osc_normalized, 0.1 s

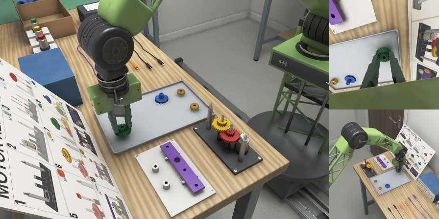R 909 -64 32, 0 -1 -100, 99 -14 0, 25. Camera 1102 401 514, -44 -62 -66, -80 60 -4

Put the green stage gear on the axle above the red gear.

[-0.048, 0.056, 0.078, 0.000, 0.000, 0.000, 1.00]
